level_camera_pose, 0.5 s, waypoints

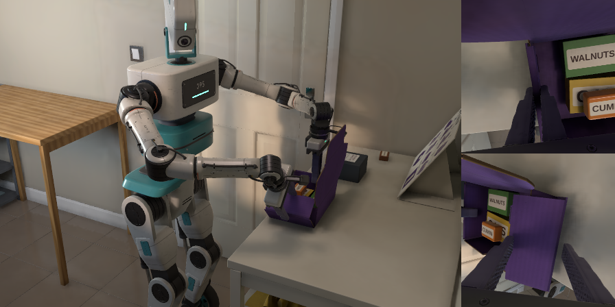R 185 767 1401, 29 76 58, -34 65 -68, 74. L 311 795 1647, 0 100 0, -44 0 -90, 9. Base. Camera 1694, 0 39 92, 100 0 0
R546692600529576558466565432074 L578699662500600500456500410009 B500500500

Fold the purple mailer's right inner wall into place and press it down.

R549694606522586545461550423056 L578701662500600500456500410000
